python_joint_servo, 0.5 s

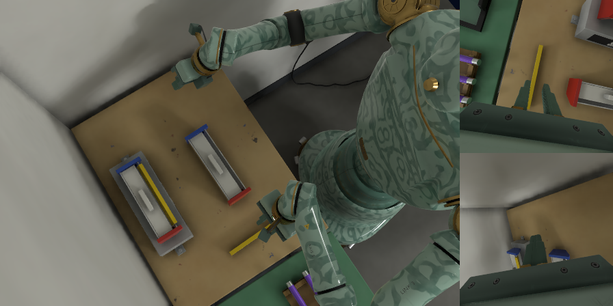R joints 43 20 -17 105 64 -125 136, 587 -250 1024, 58 -1 -82, -78 -32 -54, 0. L joints 79 35 -90 119 91 -117 145, 444 141 946, 34 14 -93, 38 -93 0, 24. Torso joints 356. Base. Camera 543 221 2206, -4 -22 -97, -98 21 -1
right.servo_j([0.753, 0.354, -0.295, 1.839, 1.115, -2.190, 2.378])
right.gripper.move(0.000)
left.servo_j([1.373, 0.609, -1.563, 2.085, 1.593, -2.037, 2.536])
left.gripper.move(0.024)
torso.move(0.356)
base.move(0.000, 0.000, 0.000)

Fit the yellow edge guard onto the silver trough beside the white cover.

left.servo_j([1.373, 0.608, -1.565, 2.085, 1.593, -2.037, 2.539])
left.gripper.move(0.034)
